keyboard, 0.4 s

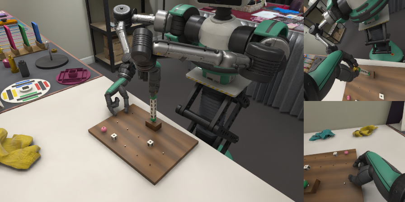R -124 529 691, 28 74 -61, -90 -1 -43, 17, tips 15 24 124, 15 69 125, 7 43 74, -10 40 66, -21 39 59. L 5 390 620, -1 100 0, -15 0 -99, 10, tips 15 -35 124, 24 -61 125, 5 -60 125, -10 -43 56, -22 -42 51. Camera 557, 0 57 82, 100 0 0

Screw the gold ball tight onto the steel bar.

R> z3 thumb 0 -1 -1 L> a1 q2 z4 thumb 2 23 8 index 2 -13 4 middle -1 -14 5
